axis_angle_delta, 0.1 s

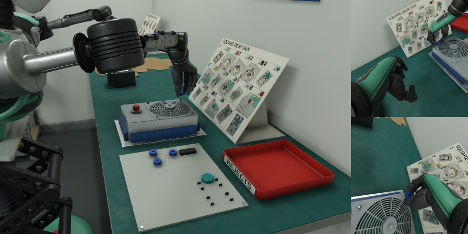R 600 36 104, -1 -1 -100, 61 79 -1, 16, tips 15 31 124, 21 61 126, 4 62 125, -13 56 122, -27 58 109. L 466 244 170, -3 -30 -95, -100 10 0, 31, tips 16 -15 107, 16 -78 107, 6 -43 74, -10 -40 66, -22 -39 59. Base. Camera 288 -856 433, 29 86 -42, 95 -31 2

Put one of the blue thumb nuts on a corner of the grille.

right position: 0.0 0.0 0.0; rotation: 0.45 -0.89 0.10 0.2; gripper: 0.1; thumb: 0.2 0.8 -0.2; index: -0.1 -0.6 -0.1; middle: 0.0 -0.4 -0.1; ring: 0.0 0.0 0.0; little: 0.0 0.1 0.0
left position: 0.0 0.0 0.0; gripper: 3.0; thumb: -0.1 0.0 0.0; index: 0.0 0.0 0.0; middle: 0.0 0.0 0.0; ring: 0.0 0.0 0.0; little: 0.0 0.0 0.0
base: 0.0 0.0 0.0
